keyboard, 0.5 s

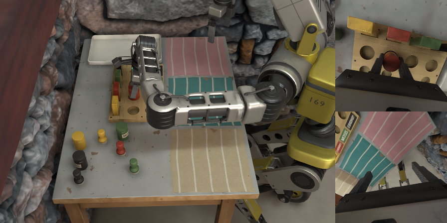R 184 807 1137, 0 100 0, 55 0 84, 110. L -127 953 979, -26 97 -1, -2 0 100, 38. Base. Camera 1004, 0 74 68, 100 0 0

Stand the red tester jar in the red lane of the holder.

L> f9 x12
